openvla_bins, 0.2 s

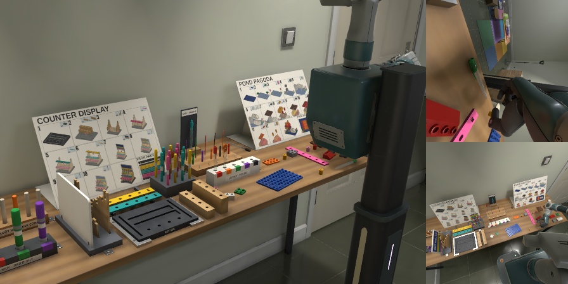R 476 53 1912, -57 81 -13, 67 37 -64, 10, tips 17 29 107, 18 65 107, 6 43 74, -10 40 66, -21 39 60. Base. Camera 785, 4 -93 -37

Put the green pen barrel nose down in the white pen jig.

151 137 138 126 141 118 28 128 128 128 128 128 128 128 128 128 128 128 128 128 128 128 128 128 128
